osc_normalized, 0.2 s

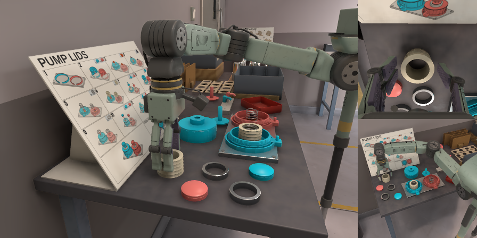R 754 295 42, 0 0 -100, -27 -96 0, 76. Base. Camera 712 797 315, 4 -94 -35, -100 -3 -2

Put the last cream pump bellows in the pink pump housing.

[0.000, 0.000, 0.000, 0.000, 0.000, 0.000, 0.05, 0.000, 0.000, 0.000]
